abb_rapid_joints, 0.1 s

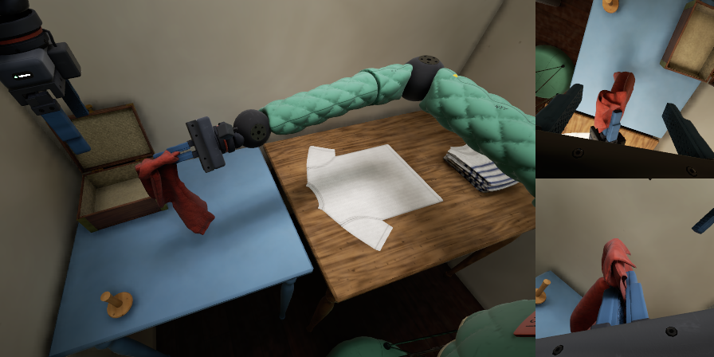R joints 93 24 -93 102 115 1 101, 775 254 1172, 22 98 -3, 56 -10 82, 5. L joints 118 50 -94 90 -72 106 120, 795 344 1287, 0 -1 -100, 98 -21 0, 95. Torso joints 630. Base. Camera 357 311 1522, 51 -42 -75, -64 -77 0
T_ROB_R: MoveAbsJ [92.9,24.4,-92.9,102.4,115.5,1.1,100.7], vmax, fine, tool0;
T_ROB_R: g_MoveTo 4.9;
T_ROB_L: MoveAbsJ [117.7,50.2,-94.4,90.4,-72.1,106.0,120.1], vmax, fine, tool0;
T_ROB_L: g_MoveTo 95.1;
Set_torso [629.7];
Set_base [0.0,0.0,0.0];

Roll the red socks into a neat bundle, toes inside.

T_ROB_R: MoveAbsJ [93.5,24.1,-93.9,102.3,107.5,1.6,93.2], vmax, fine, tool0;
T_ROB_R: g_MoveTo 0.2;
Set_base [-0.1,0.0,0.0];
